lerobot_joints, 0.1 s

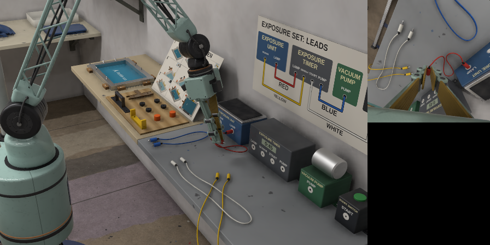R joints 24 22 120 -26 25 58, 636 -339 95, 15 -27 -95, 86 51 -1, 13. Torso joints 30. Base. Camera -151 -1519 886, 43 78 -46, 88 -48 0
{"j1.pos": 24.0, "j2.pos": 22.2, "j3.pos": 120.5, "j4.pos": -26.0, "j5.pos": 25.1, "j6.pos": 57.7, "grip.pos": 8, "t1.pos": 30.0, "forward.pos": 0.0, "left.pos": 0.0, "turn_left.pos": 0.0}

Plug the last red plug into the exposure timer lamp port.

{"j1.pos": 26.4, "j2.pos": 22.3, "j3.pos": 120.3, "j4.pos": -18.4, "j5.pos": 21.4, "j6.pos": 38.2, "grip.pos": 4, "t1.pos": 30.0, "forward.pos": 0.0, "left.pos": -0.1, "turn_left.pos": 0.0}
